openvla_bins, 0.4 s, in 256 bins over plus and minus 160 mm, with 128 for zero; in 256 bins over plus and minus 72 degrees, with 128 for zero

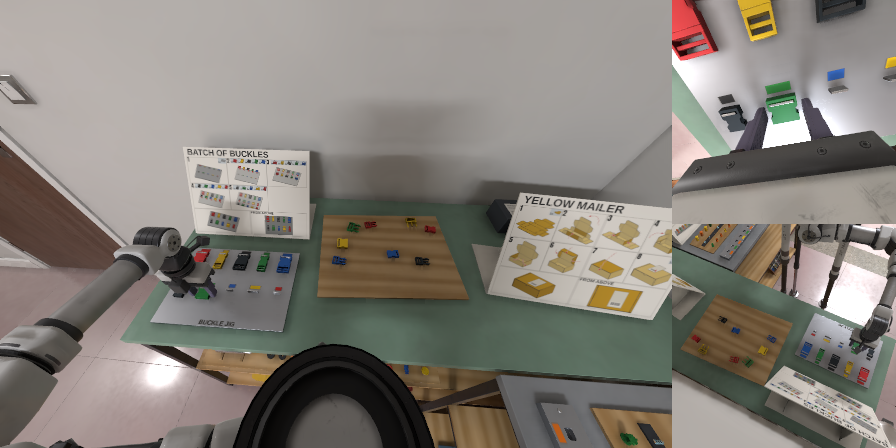R -381 194 642, 0 69 72, 100 5 -4, 48. Base. Camera 626, 0 -69 -73

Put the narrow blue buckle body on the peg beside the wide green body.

133 116 118 128 129 129 112 128 128 128
